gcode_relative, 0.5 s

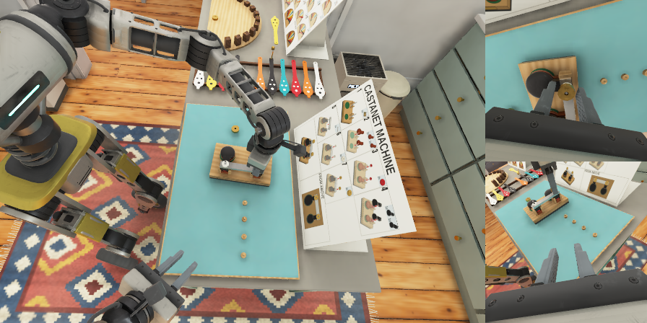R 446 -147 151, 28 77 -57, 94 -34 0, 29. L 539 164 94, 0 0 -100, -18 -98 0, 36. Base. Camera 538 -186 745, -7 47 -88, 95 29 8

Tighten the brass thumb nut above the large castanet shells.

T2 G91 G1 X0.0 Y0.1 Z0.3 A0.1 B-0.1 C61.6 S36.2
